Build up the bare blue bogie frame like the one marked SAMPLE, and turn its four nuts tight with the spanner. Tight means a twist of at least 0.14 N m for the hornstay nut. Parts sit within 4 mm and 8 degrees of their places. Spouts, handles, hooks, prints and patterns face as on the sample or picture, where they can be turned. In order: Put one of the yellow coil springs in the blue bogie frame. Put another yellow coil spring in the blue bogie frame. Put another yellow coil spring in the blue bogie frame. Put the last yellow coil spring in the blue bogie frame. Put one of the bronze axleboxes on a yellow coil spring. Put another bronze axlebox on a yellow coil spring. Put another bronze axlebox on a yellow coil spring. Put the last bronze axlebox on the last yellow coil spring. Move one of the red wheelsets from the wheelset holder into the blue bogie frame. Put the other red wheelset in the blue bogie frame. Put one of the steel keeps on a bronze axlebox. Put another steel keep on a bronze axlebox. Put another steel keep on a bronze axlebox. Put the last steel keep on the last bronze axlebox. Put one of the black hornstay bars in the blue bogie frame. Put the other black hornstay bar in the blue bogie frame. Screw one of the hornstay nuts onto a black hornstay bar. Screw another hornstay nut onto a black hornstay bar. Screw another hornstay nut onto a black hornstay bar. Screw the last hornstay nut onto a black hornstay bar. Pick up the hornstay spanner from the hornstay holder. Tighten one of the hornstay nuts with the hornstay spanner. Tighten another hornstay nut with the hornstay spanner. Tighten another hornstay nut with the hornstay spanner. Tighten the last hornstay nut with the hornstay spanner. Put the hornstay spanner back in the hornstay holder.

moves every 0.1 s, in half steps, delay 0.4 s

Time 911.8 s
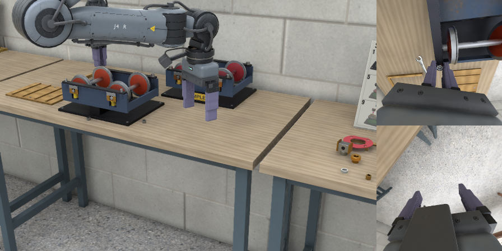C522 R507604528500600500551500414094e430537482 L415624706500600500429500430018e381488695

L500500500500390500500
L500500500502390499500
L498500501501390502500
L500500500500390500500
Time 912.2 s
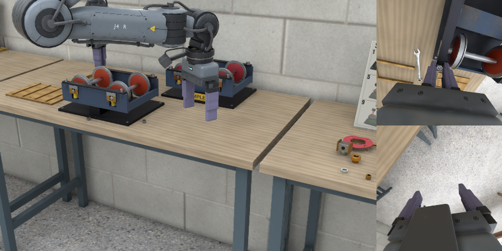C522 R507604528500600500551500414094e430537482 L415624706500600500476500403018e381488695

L502500499500390500500
L499500498500388500500
L500500500500390500500
L500500500500390500500
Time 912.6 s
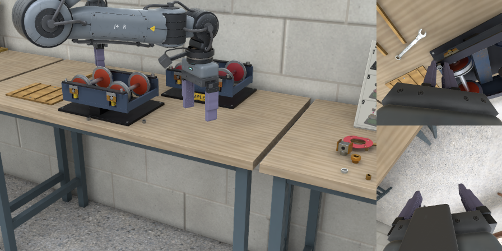C522 R507604528500600500551500414094e430537482 L415624706500600500556500417018e381488695

L500500500500390500500
L500500500500390500500
L500500500500390500500
L500500500501388502500
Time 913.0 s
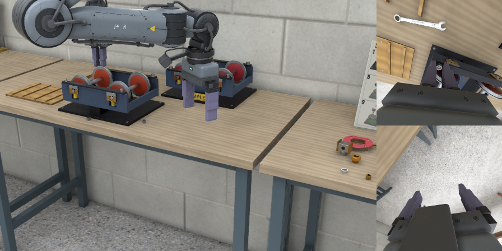C522 R507604528500600500551500414094e430537482 L415624706500600500599500487018e381488694

L500500500500388500500
L500500500500390500500
L500500500500390500491
L502500499500390500500
